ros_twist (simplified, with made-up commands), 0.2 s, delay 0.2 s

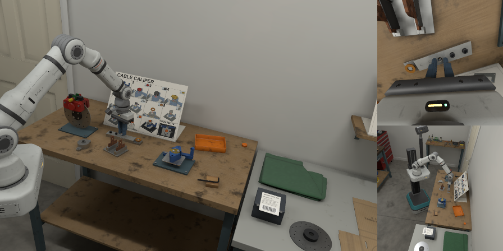R 519 375 39, 0 0 -100, -65 76 0, 16. Base. Camera 379 -1023 852, 29 83 -47, 95 -28 10

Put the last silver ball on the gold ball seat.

twist: {linear: {x: 0.000, y: -0.001, z: -0.004}, angular: {x: 0.00, y: 0.00, z: 0.00}}
gripper: {position: 0.016}
cmd_vel: {linear: {x: 0.000, y: 0.000}, angular: {z: 0.00}}
